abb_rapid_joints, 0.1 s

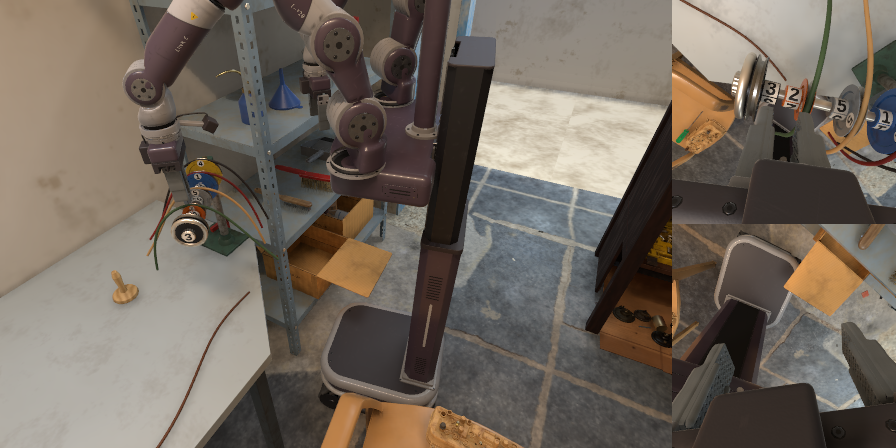R joints -36 -19 36 126 0 37 1, 237 -60 1139, 0 0 -100, 57 -82 0, 94. L joints 31 16 15 104 0 46 -2, 380 381 1151, 0 0 -100, 49 -87 0, 20. Torso joints 843. Base. Camera -148 929 1599, 26 -74 -62, -95 -31 -3
T_ROB_R: MoveAbsJ [-36.1,-18.9,35.6,126.3,0.2,36.8,1.3], vmax, fine, tool0;
T_ROB_R: g_MoveTo 94.0;
T_ROB_L: MoveAbsJ [31.2,15.6,14.8,103.6,0.3,45.9,-1.8], vmax, fine, tool0;
T_ROB_L: g_MoveTo 19.7;
Set_torso [842.5];
Set_base [0.0,0.0,0.0];

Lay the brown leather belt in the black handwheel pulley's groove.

T_ROB_R: MoveAbsJ [-36.1,-18.9,35.6,126.3,0.2,36.8,1.4], vmax, fine, tool0;
T_ROB_L: MoveAbsJ [38.3,17.7,13.5,100.0,0.2,48.8,-0.3], vmax, fine, tool0;
Set_base [0.1,0.0,0.0];
